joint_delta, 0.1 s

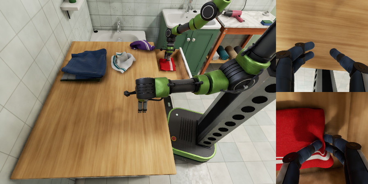R joints 30 16 35 21 -76 32, 394 -375 745, 4 -14 -99, 31 -94 14, 2, tips 0 -8 144, 12 11 147, -12 12 148. L joints 23 1 90 40 -93 88, 458 308 943, 0 0 -100, 34 -94 0, 32, tips 0 25 146, 12 -24 147, -12 -24 147. Torso joints 833. Base. Camera 380 705 1564, 15 -60 -78, -96 -28 3

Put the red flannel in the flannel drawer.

R503511480496512495498t500521489i500480490m500480490 L499500500500500501501t500500500i500500500m500500500 B500500500
